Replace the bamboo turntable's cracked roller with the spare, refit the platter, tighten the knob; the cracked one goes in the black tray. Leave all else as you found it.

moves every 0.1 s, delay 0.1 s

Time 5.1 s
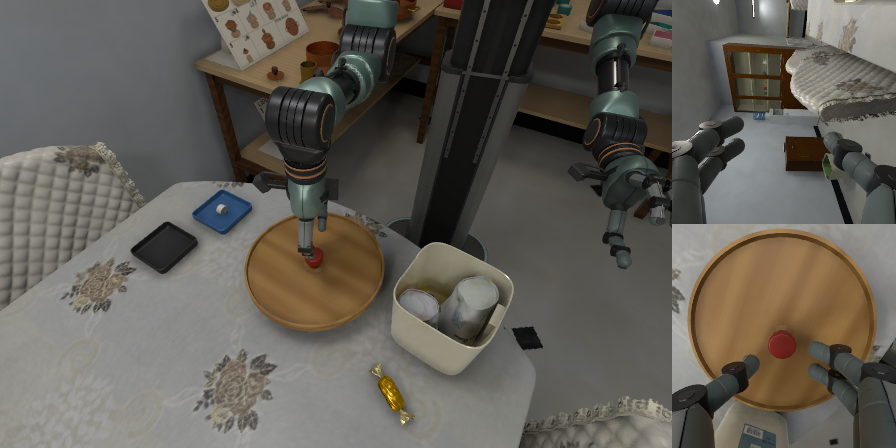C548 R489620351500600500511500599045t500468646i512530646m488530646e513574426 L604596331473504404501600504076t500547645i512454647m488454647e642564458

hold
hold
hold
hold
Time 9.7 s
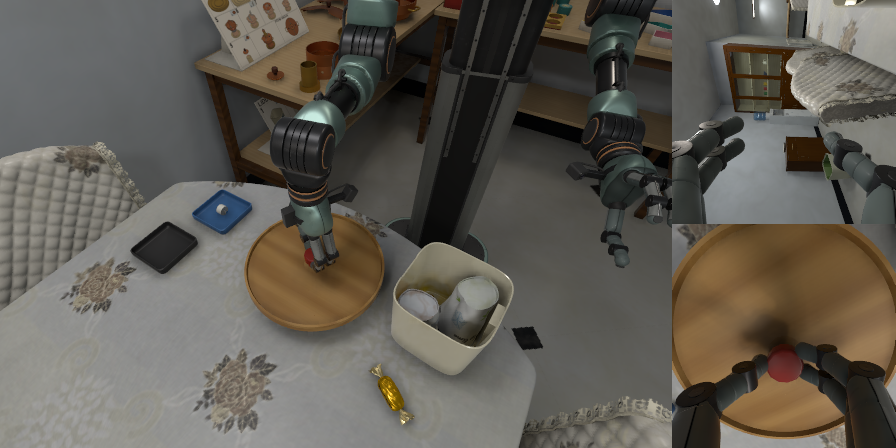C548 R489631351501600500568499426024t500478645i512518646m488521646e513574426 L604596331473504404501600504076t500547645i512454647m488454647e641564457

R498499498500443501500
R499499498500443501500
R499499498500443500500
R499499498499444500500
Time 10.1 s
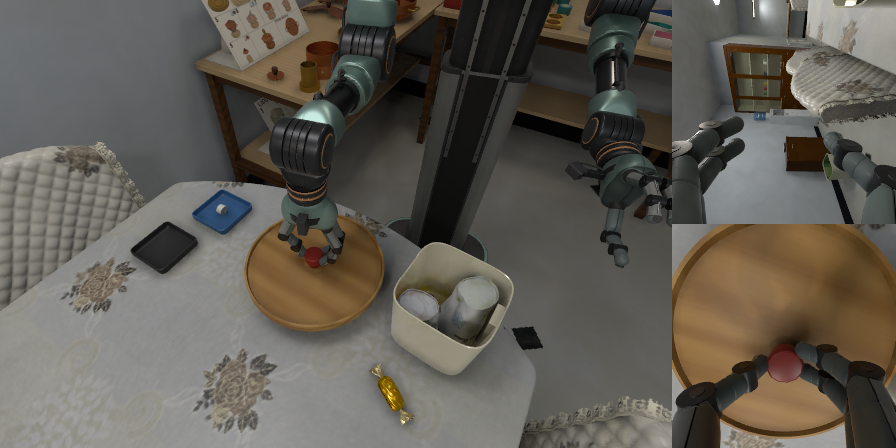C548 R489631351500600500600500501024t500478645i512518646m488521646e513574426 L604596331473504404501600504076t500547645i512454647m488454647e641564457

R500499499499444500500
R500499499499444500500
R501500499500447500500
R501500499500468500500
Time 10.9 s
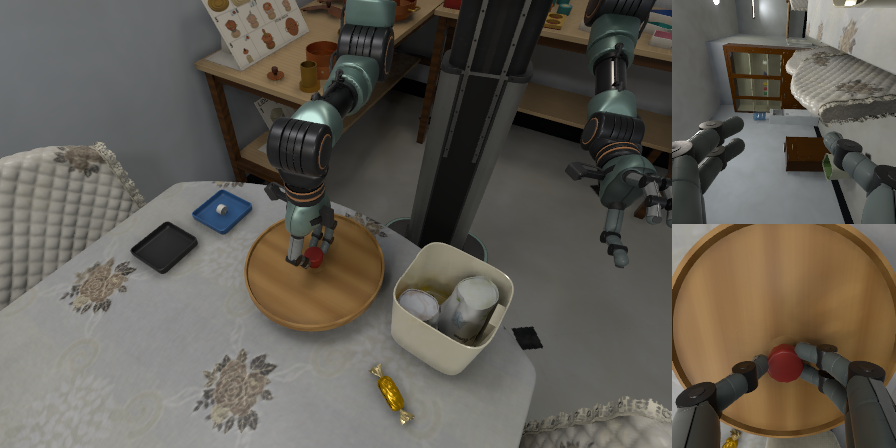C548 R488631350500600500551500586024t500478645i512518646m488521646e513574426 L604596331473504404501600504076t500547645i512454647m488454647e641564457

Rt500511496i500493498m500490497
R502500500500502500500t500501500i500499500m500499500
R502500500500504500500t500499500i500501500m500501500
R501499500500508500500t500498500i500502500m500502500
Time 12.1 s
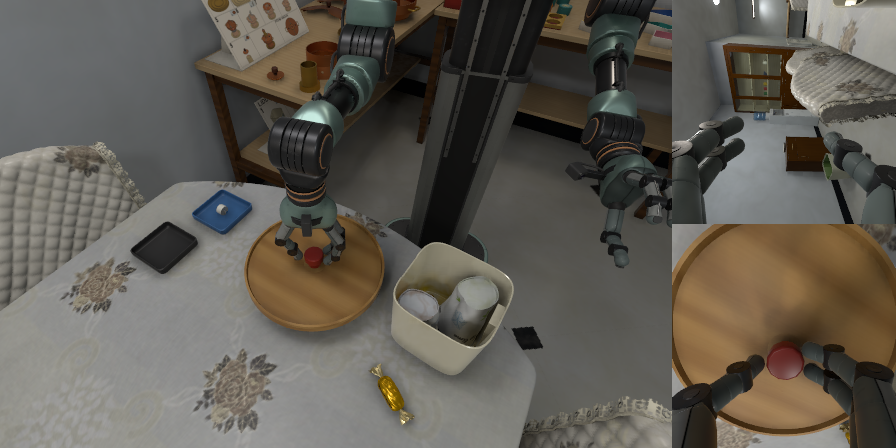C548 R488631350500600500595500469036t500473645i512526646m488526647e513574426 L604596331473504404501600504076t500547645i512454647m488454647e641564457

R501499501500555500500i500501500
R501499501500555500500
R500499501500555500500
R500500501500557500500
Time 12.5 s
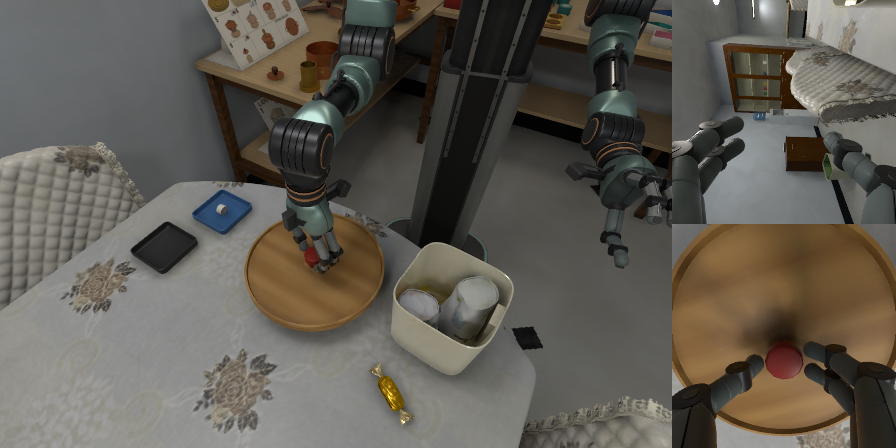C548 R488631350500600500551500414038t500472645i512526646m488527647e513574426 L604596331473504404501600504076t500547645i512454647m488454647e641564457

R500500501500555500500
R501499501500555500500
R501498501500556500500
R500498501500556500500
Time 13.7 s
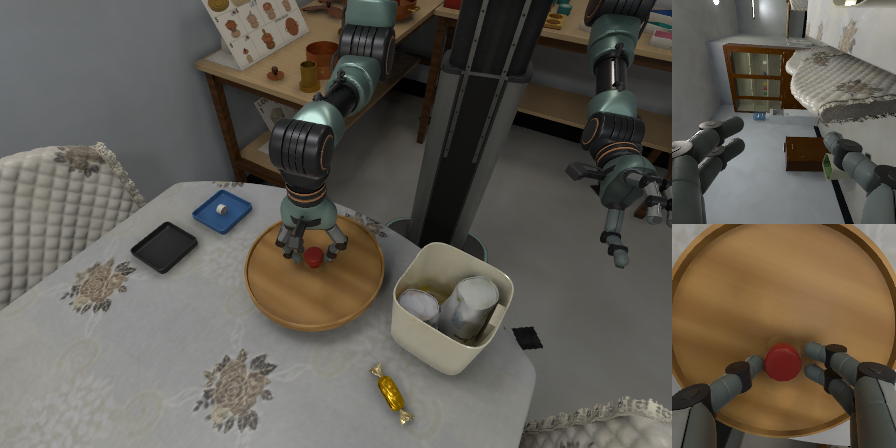C548 R488631350500600500406500535038t500472645i512527646m488527647e513574426 L604596331473504404501600504076t500547645i512454647m488454647e641564457

R500499501499555500500
R500499501499556500500
R501499501500557500500
R501499501500556500500
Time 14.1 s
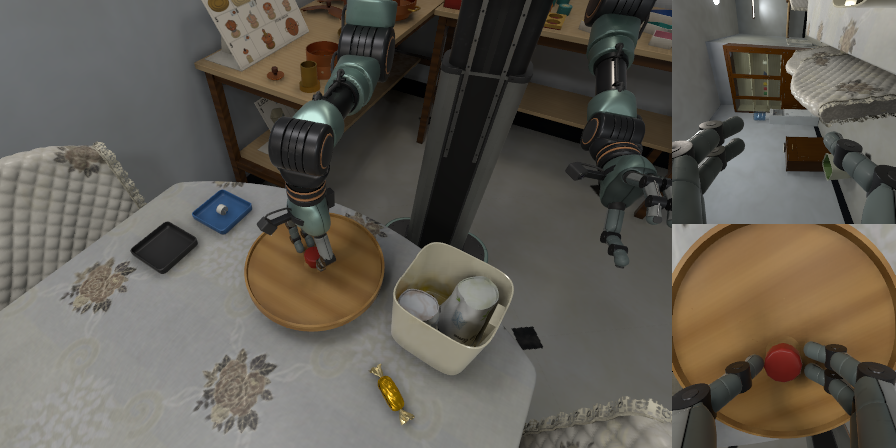C548 R488631350500600499462501592038t500472645i512527646m488527647e513574426 L604596331473504404501600504076t500547645i512454647m488454647e641564457

R500499501500544500500
R500499501500521500500
R500499501500505500500
hold
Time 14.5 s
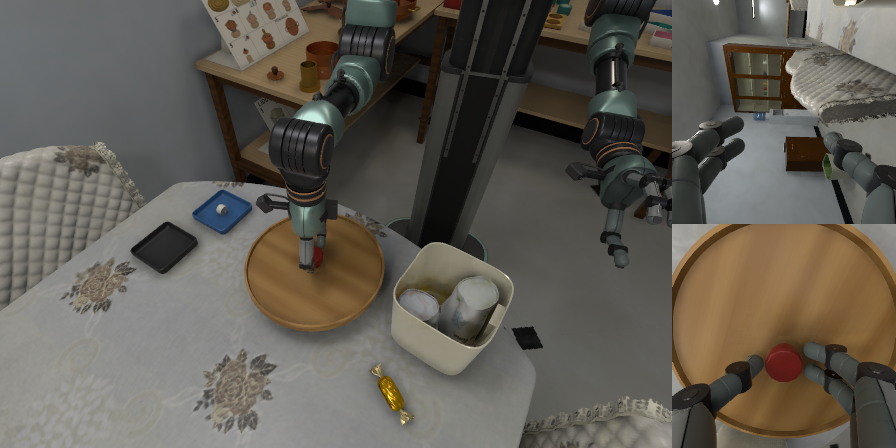C548 R488631350500600500511500599038t500472645i512527646m488527647e513574426 L604596331473504404501600504076t500547645i512454647m488454647e641564457

hold
R501499500t500505500i500496500m500495500
hold
Rt500505500i500496500m500495500
R501499501500499500500t500502500i500496500m500495500
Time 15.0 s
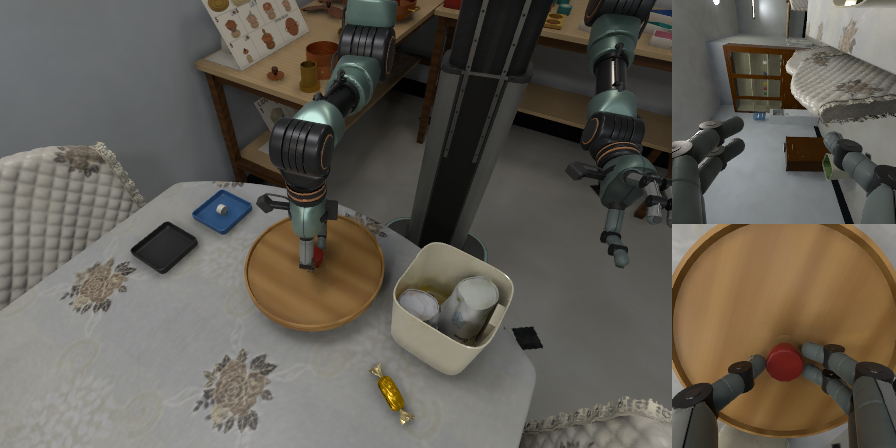C548 R488631350500600500511500599031t500476646i512523646m488523647e514574426 L604596331473504404501600504076t500547645i512454647m488454647e641564457

R501499501500498500500t500499500i500496500m500499500
R500499501500494500500i500496500
R500499501500475500500t500507498i500497499m500495498
R500499500500455500500t500517494i500491497m500488496
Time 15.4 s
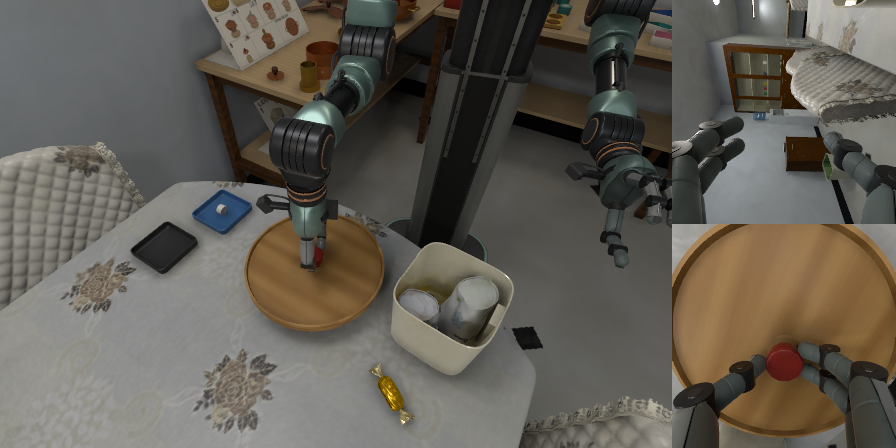C548 R488631350500600500503500600030t500475646i512521647m488522647e514574425 L604596331473504404501600504076t500547645i512454647m488454647e641564457

R501499501500446500500t500520493i500488496m500485496
R501498501500444500500t500520492i500487495m500485495
R500498502500443500500t500521491i500486494m500483494
R500498502500443500500t500524490i500484494m500481493
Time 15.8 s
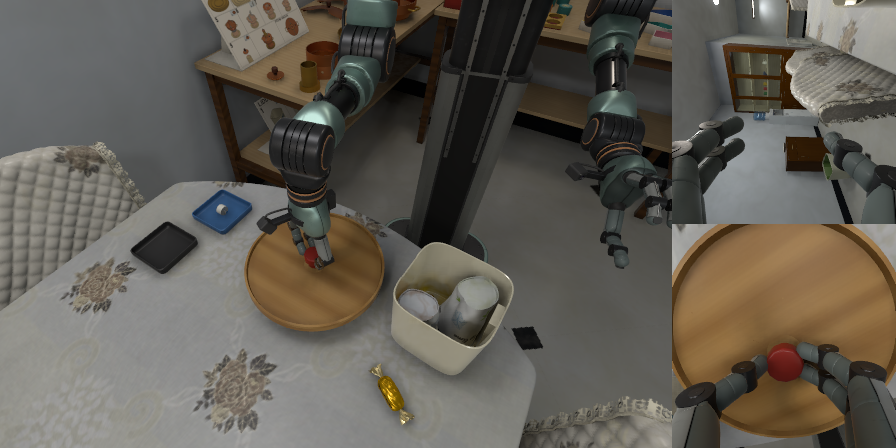C548 R489631350500600500430500572025t500478645i512519646m488521646e514574425 L604596331473504404501600504076t500547645i512454647m488454647e641564457

R500498502499445500500t500525489i500484494
R500498502500444500500m500481493
R499498502500444500500
R499499501500444500500
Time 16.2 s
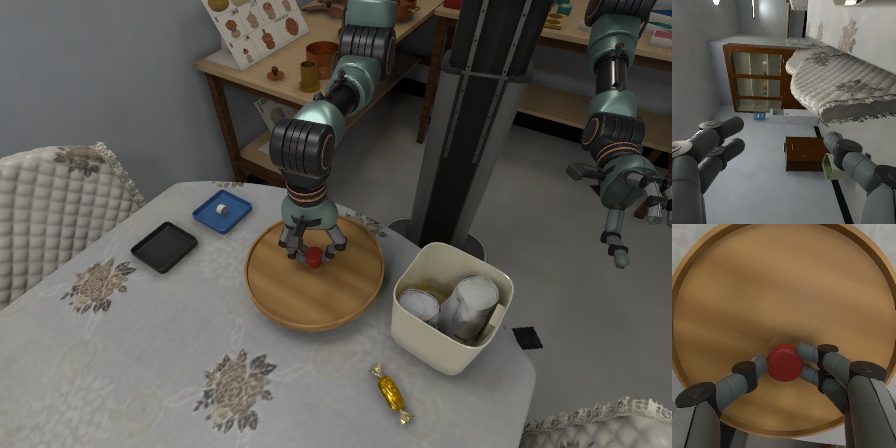C548 R489631350500600500400500497025t500478645i512519646m488521646e514574425 L604596331473504404501600504076t500547645i512454647m488454647e642564457

R499499501500444500500
R499498501500444501500
R498499501499443500500
R498499501499443500500
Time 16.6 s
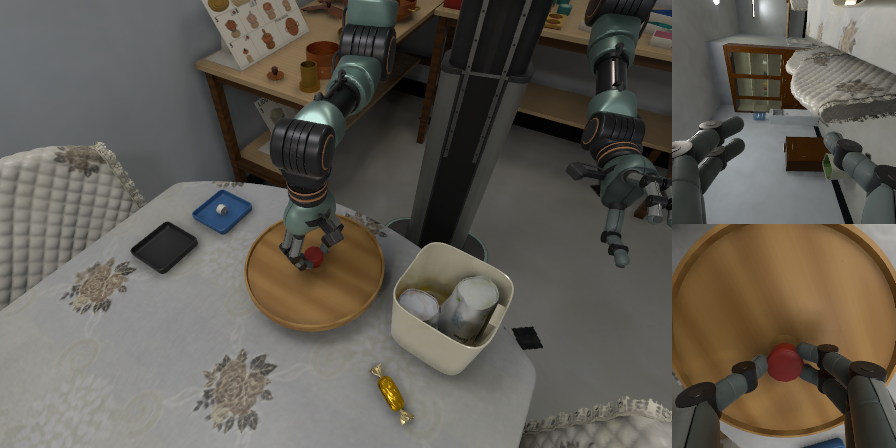C548 R489631350500600500435500424025t500478645i512519646m488521646e514574426 L604596331473504404501600504076t500547645i512454647m488454647e641564457

R498498501500444500500
R498499500500443501500
R498499500500443501500
R498499500499443500500
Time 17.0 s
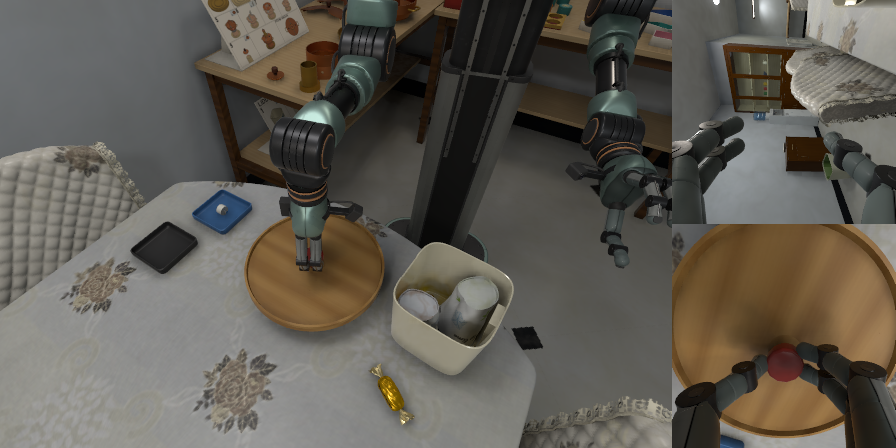C548 R489631350500600500522500402025t500478645i512519646m488521646e514574426 L604596331473504404501600504076t500547645i512454647m488454647e641564457

R498499500500443500500
R499499499500444500500
R499499499500444500500
R499499499499444500500
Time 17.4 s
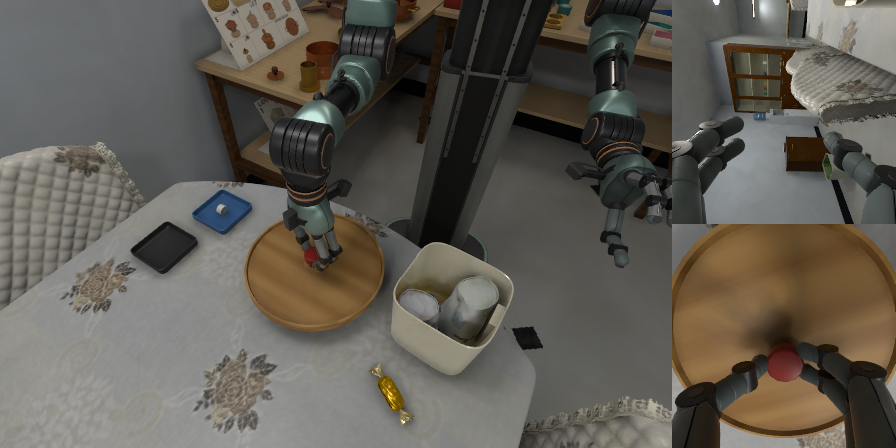C548 R489631350500600500582500443025t500478645i512519646m488521646e513574426 L604596331473504404501600504076t500547645i512454647m488454647e641564457

R499499499499445501500
R500499499499444501500
R500499499500443500500
R500499499500444500500
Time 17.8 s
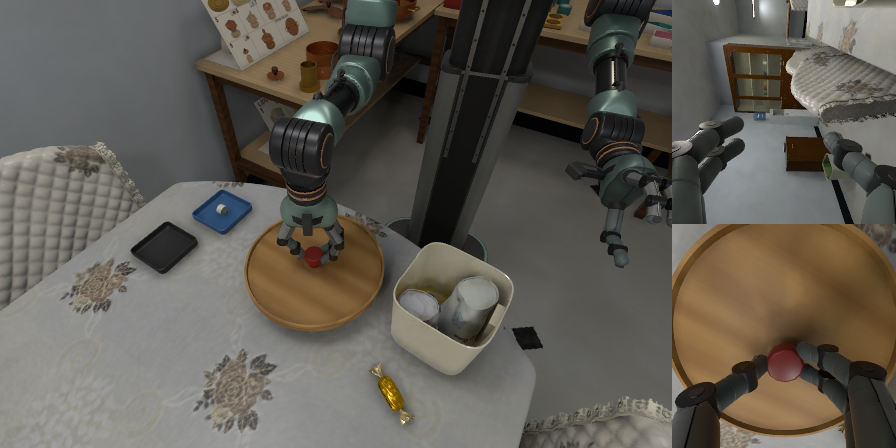C548 R488631350500600500597500522025t500478645i512519646m488521646e513574426 L604596331473504404501600504076t500547645i512454647m488454647e641564457

R501499500499444500500
R501499500499447500500
R501499500500467500500
R501499500500488501500
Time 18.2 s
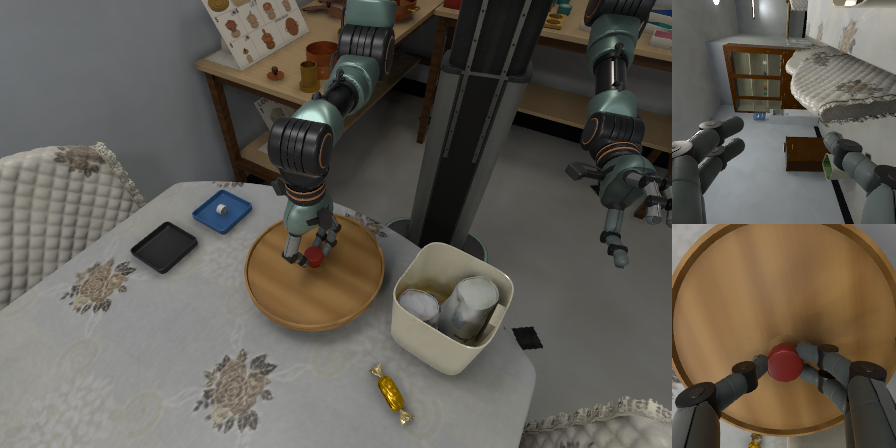C548 R488631350501600500555500584025t500478645i512519646m488521646e513574426 L603596331473504404501600504076t500547645i512454647m488454647e641564457

Rt500522491i500485495m500483494
Rt500523490i500484494m500481493
Rt500519493i500487496m500485495
Rt500507498i500496499m500495499
R501499500500502500500t500499500i500501500m500501500
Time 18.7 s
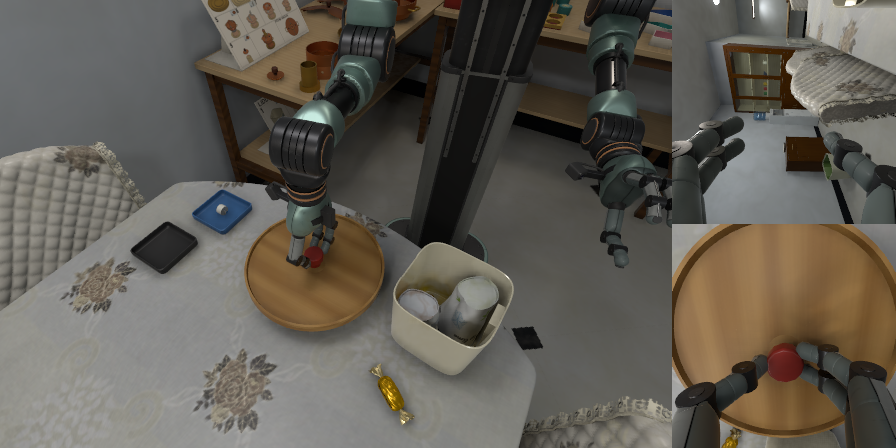C548 R488631350500600500551500586025t500478645i512520646m488521646e514574426 L604596331473504404501600504076t500547645i512454647m488454647e641564457

R501499501500506500500t500498500i500502500m500502500
R501499501500512500500t500497500i500503500m500503500
R501499501500529500500t500497500i500503500m500503500
R500499501500546500500
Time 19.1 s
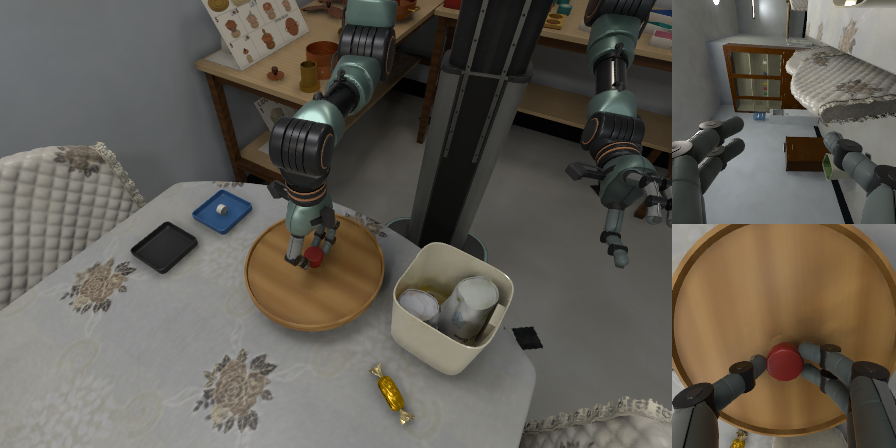C548 R489631350500600500563500578032t500475645i512523646m488524647e514574425 L604596331473504404501600504076t500547645i512454647m488454647e641564457

R500499501499554500500i500503500m500502500
R500499501499555500500
R500499501500556500500t500499500i500502500m500501500
R500499501500555500500
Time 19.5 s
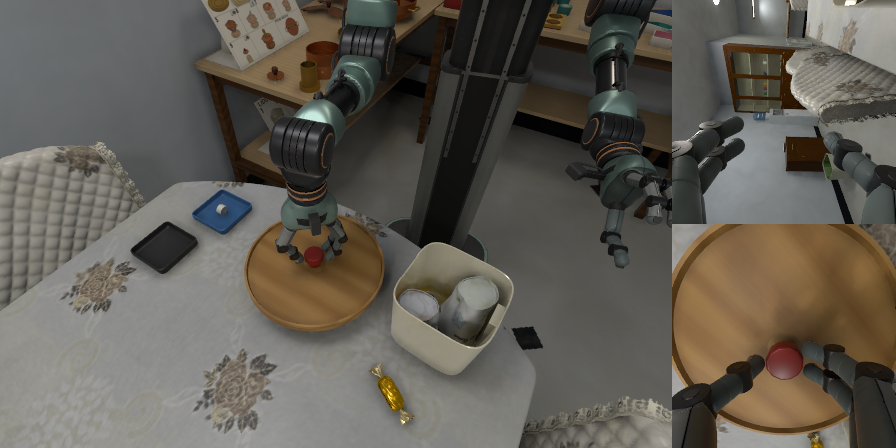C548 R489630350500600499600500510036t500473645i512526646m488526647e514574426 L604596331473504404501600504076t500547645i512454647m488454647e641564457

R500499501500555500500i500501500
R500499501500556499500
R500499501500556499500
R500499501500555500500
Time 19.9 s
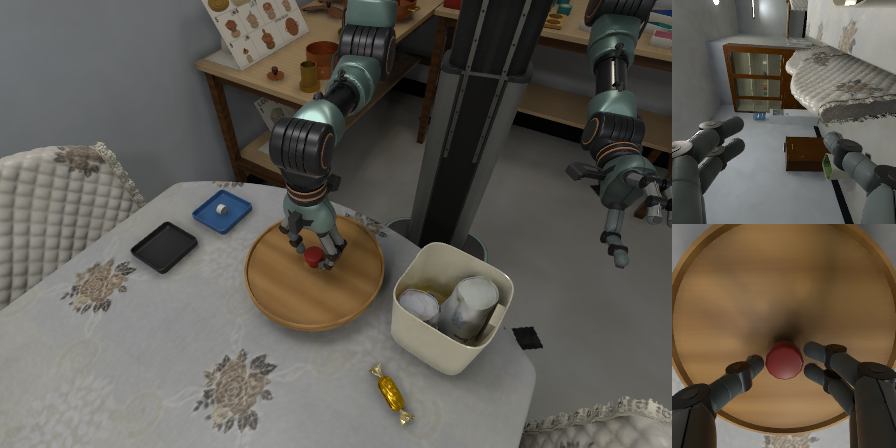C548 R488630350500600500569500427037t500472645i512527646m488527647e513574426 L604596331473504404501600504076t500547645i512454647m488454647e641564457

R500499501500556500500
R501499501500556500500
R500499501500556500500
R500499501500556500500
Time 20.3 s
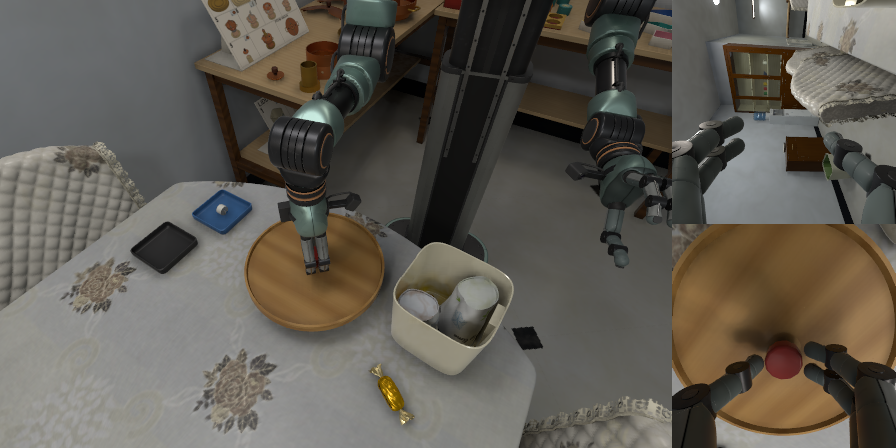C548 R489630350500600500492500400037t500472645i512527646m488527647e513574426 L604596331473504404501600504076t500547645i512454647m488454647e641564457

R500499501500555500500
R501499501500556500500
R501499501500555500500
R500499501500555500500
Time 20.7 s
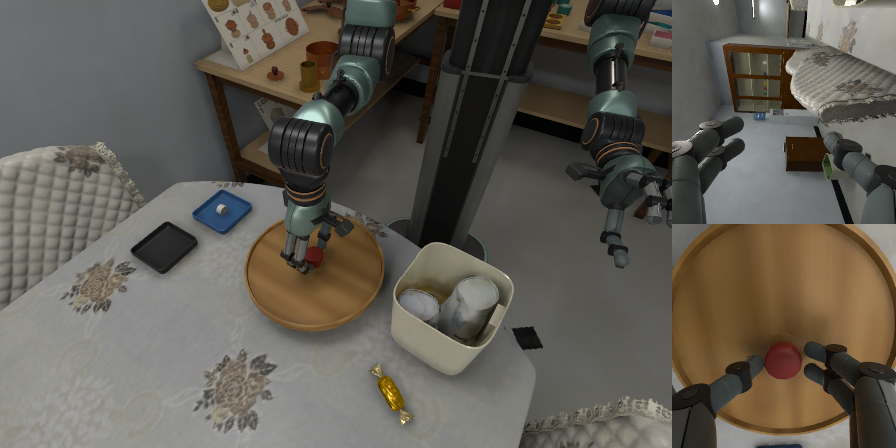C548 R489630350500600500428500431037t500472645i512527646m488527647e514574426 L604596331473504404501600504076t500547645i512454647m488454647e641564457

R500499501500555500500
R500499501500557500500
R500499501500556500500
R500499501500554500500
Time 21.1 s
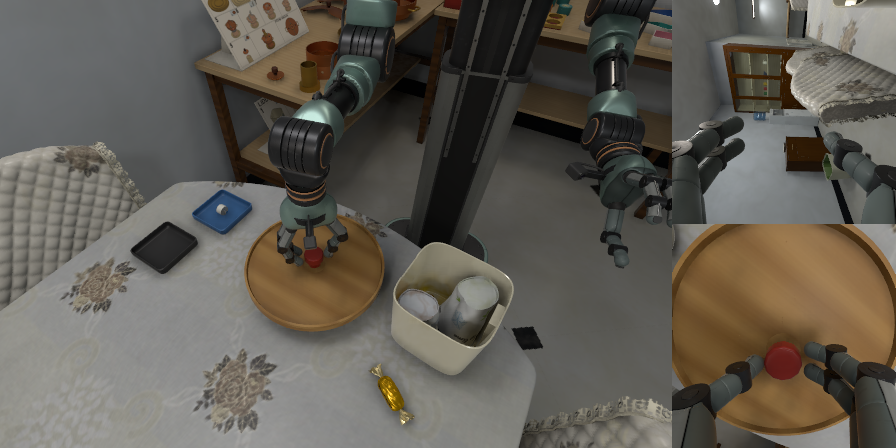C548 R488630350500600500400500505037t500472645i512527646m488527647e513574426 L604596331473504404501600504076t500547645i512454647m488454647e641564457

R500499500500556500500
R501500501500556500500
R501499501500556501500
R500499501500555501500
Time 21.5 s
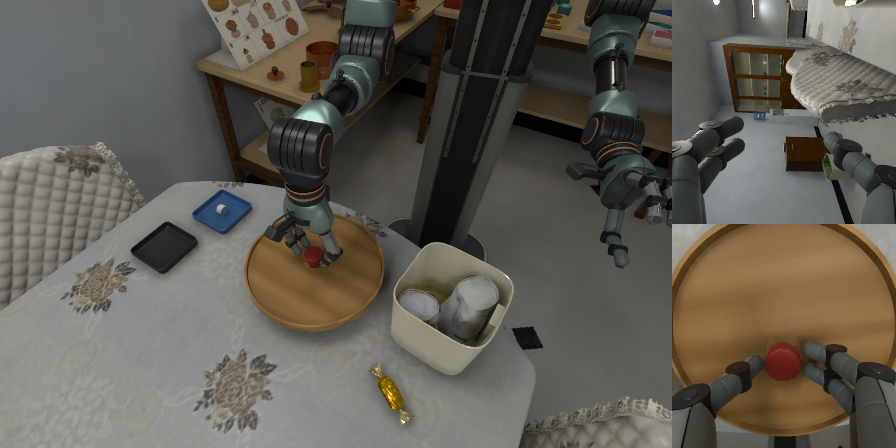C548 R489631350500600500436500577037t500472645i512527646m488527647e514574426 L604596331473504404501600504076t500547645i512454647m488454647e641564457

R500499501500555500500
R500499501500551500500
R500499500500533500500
hold
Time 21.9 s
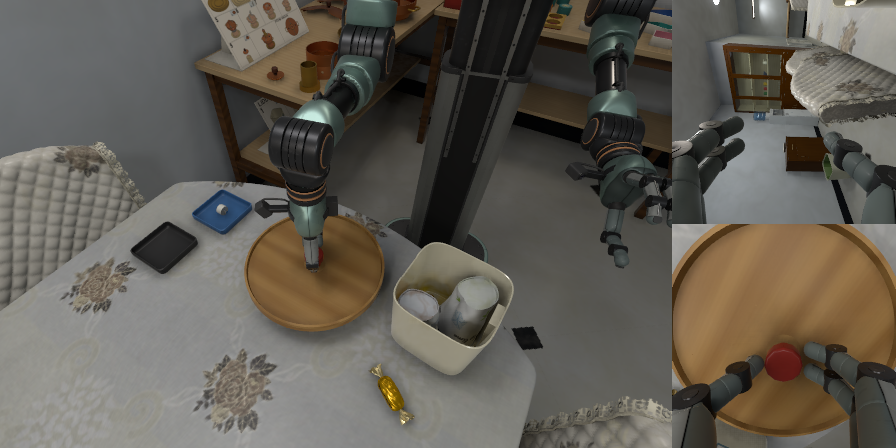C548 R488631350500600500510500600037t500472645i512527646m488527647e513574425 L604596331473504404501600504076t500547645i512454647m488454647e641564457

R501499501
hold
Rt500504500i500496500m500496500
Rm500495500
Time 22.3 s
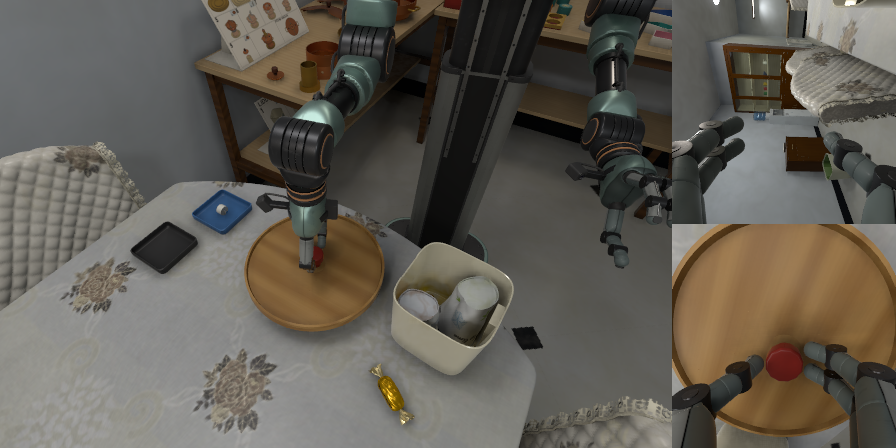C548 R488631350500600500511500599037t500472645i512527646m488526647e514574426 L604596331473504404501600504076t500547645i512454647m488454647e641564457

Rt500504500i500496500m500495500
Rt500499500i500496500m500495500
R501499501500499500500t500499500i500496500m500498500
R501499501499498500500i500496500m500500499
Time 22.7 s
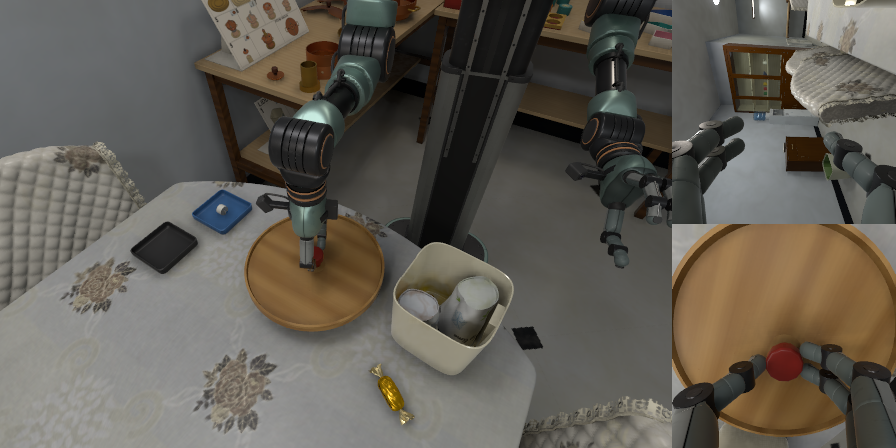C548 R489631350500600500510500599030t500474645i512521646m488522647e514574426 L604596331473504404501600504076t500547645i512454647m488454647e641564457

R500499501499494500500i500499500
R500499500500476500500t500509498i500494498m500492498
R500499500500456500500t500517494i500488496m500486496
R501499501500446500500t500515495
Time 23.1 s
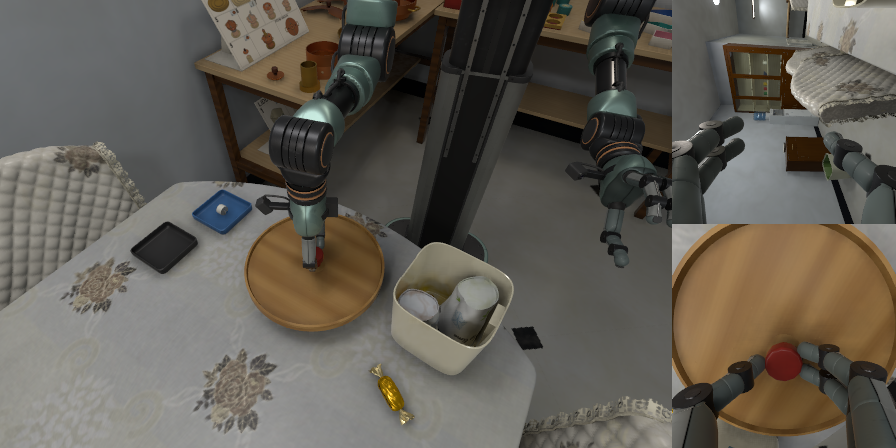C548 R489631350500600500486500599027t500476645i512520646m488521646e513574426 L604596331473504404501600504076t500547645i512454647m488454647e641564457

R501499501500443500500t500516494i500487495m500486495
R501499501500443500500t500519493i500486495m500484495
R500499501500445500500t500521492i500484494m500482494
R500499501499445500500t500523490i500483493m500481493
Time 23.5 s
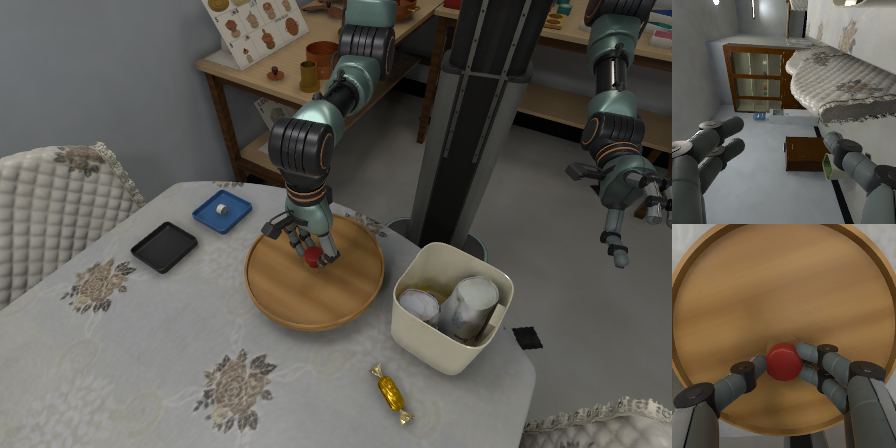C548 R489631350500600500412500547025t500477645i512519646m488520646e513574425 L604596331473504404501600504076t500547645i512454647m488454647e641564457

R500499501499444500500
R500499501500443501500
R500499501500443501500m500481493
R500499501500445500500
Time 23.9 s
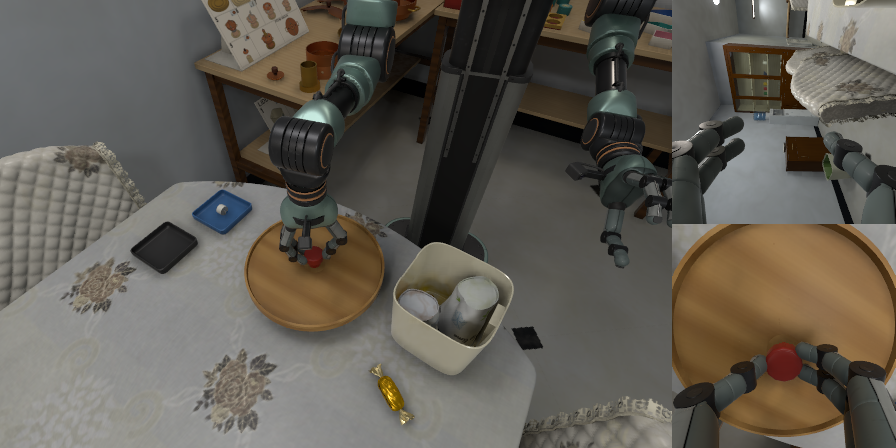C548 R489630350500600500403500477025t500477645i512519646m488519646e514574425 L604596331473504404501600504076t500547645i512454647m488454647e641564457

R500499501500443500500
R500499501500444500500
R500499501500445500500
R499499501500444500500
